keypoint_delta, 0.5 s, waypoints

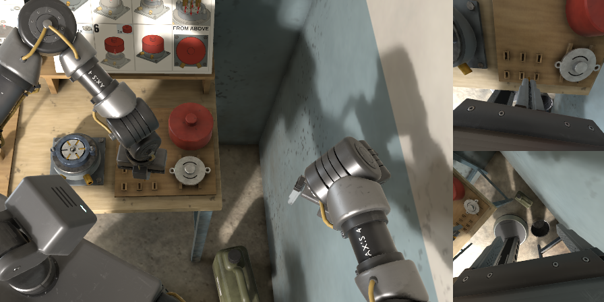R 277 869 291, 0 100 0, 89 0 -45, 110. L -89 1139 467, 1 100 0, 100 -1 -9, 3. Camera 1210, 9 90 43, 99 -10 0

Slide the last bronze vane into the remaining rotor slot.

R500500500 L406470527490501489507501508
